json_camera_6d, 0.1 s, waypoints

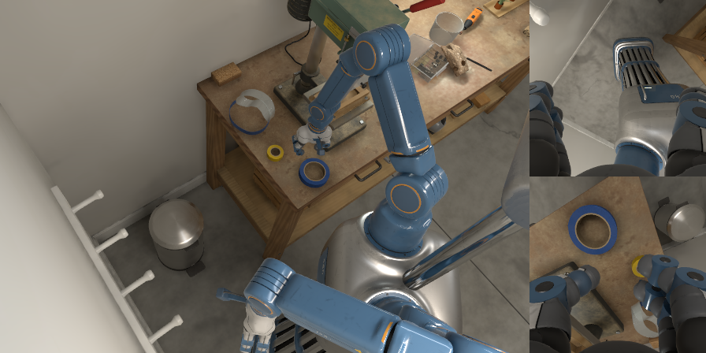R 147 -99 1464, -11 47 88, -99 5 -15, 34, tips 0 -29 115, 15 28 117, -15 28 117. L -12 279 913, -11 46 88, 15 -87 47, 115, tips 0 72 116, 15 -71 117, -15 -71 117. Camera 1433, 11 -46 -88
{"right": {"position": [0.147, -0.099, 1.464], "rotation": [0.119, 0.883, -0.455, -0.987, 0.055, -0.151], "gripper": 0.034, "thumb": [0.000, -0.029, 0.115], "index": [0.015, 0.028, 0.117], "middle": [-0.015, 0.028, 0.117]}, "left": {"position": [-0.012, 0.279, 0.913], "rotation": [-0.983, -0.182, -0.028, 0.147, -0.868, 0.474], "gripper": 0.115, "thumb": [0.000, 0.072, 0.116], "index": [0.015, -0.071, 0.117], "middle": [-0.015, -0.071, 0.117]}}

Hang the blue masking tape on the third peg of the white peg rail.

{"right": {"position": [0.154, -0.094, 1.489], "rotation": [0.024, 0.886, -0.464, -0.993, -0.033, -0.114], "gripper": 0.037, "thumb": [0.000, -0.030, 0.116], "index": [0.015, 0.029, 0.118], "middle": [-0.015, 0.028, 0.117]}, "left": {"position": [-0.012, 0.280, 0.913], "rotation": [-0.983, -0.182, -0.028, 0.147, -0.868, 0.475], "gripper": 0.115, "thumb": [0.000, 0.072, 0.116], "index": [0.015, -0.071, 0.117], "middle": [-0.015, -0.071, 0.117]}}
